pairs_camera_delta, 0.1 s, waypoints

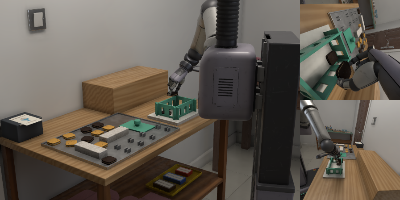R 105 -34 1839, -29 82 49, -62 24 -75, 24, tips 13 14 104, 12 64 105, 5 37 53, -8 36 47. Base. Camera 1421, -1 -95 -30

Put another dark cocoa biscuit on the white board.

position x=+12 y=+10 z=+7 rotation rx=+0.3 ry=+0.5 rz=-0.2 grip=-15 thumb thumb_x=+0 thumb_y=+11 thumb_z=-2 index index_x=+1 index_y=-12 index_z=-2 middle middle_x=+0 middle_y=+0 middle_z=+0 ring ring_x=+0 ring_y=-1 ring_z=+1 | base forward=+0 left=+0 turn_left=+0.0
